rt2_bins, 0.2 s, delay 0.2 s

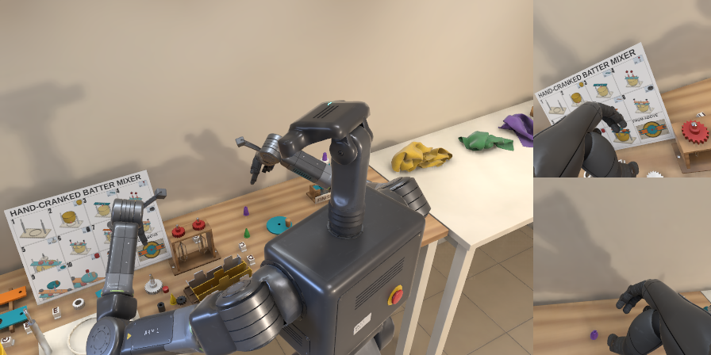R 595 -250 181, 25 25 -94, 69 -72 0, 40, tips 15 19 125, 24 74 125, 6 74 125, -10 40 66, -21 39 59. L 586 191 196, 7 -18 -98, -100 -2 -7, 55, tips 15 -12 124, 24 -82 125, 6 -81 126, -10 -40 66, -21 -39 60. Base. Camera -394 497 1059, 63 -51 -58, -65 -76 -4

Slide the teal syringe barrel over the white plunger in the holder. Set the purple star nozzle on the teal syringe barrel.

0 134 130 100 128 128 128 148 128 128 128 128 128 128 128 128 128 128 128 128 128 128 128 138 161 113 135 131 135 109 128 128 128 128 128 128 128 128 128 128 128 128 128 128 128 128 128 128
